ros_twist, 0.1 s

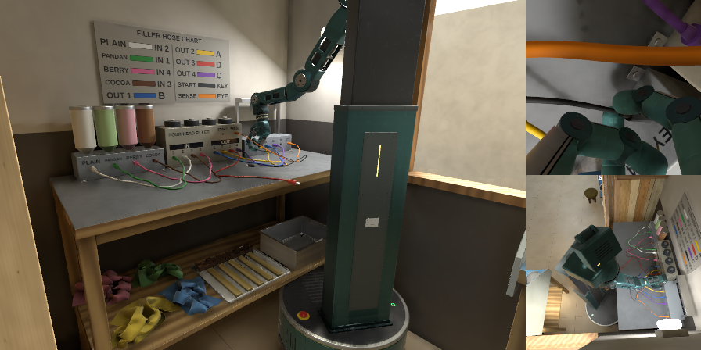R 431 309 44, 34 21 -92, 80 45 40, 15, tips 0 29 106, 7 4 148, -8 4 149. Base. Camera -1028 522 298, 95 -17 -25, -17 -99 1

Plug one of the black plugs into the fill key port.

twist: {linear: {x: 0.036, y: 0.026, z: 0.002}, angular: {x: -0.15, y: -0.12, z: -0.01}}
gripper: {position: 0.022}
thumb: {thumb_x: 0.000, thumb_y: 0.000, thumb_z: 0.000}
index: {index_x: 0.000, index_y: 0.000, index_z: 0.000}
middle: {middle_x: 0.000, middle_y: 0.000, middle_z: 0.000}
cmd_vel: {linear: {x: 0.000, y: 0.000}, angular: {z: 0.00}}
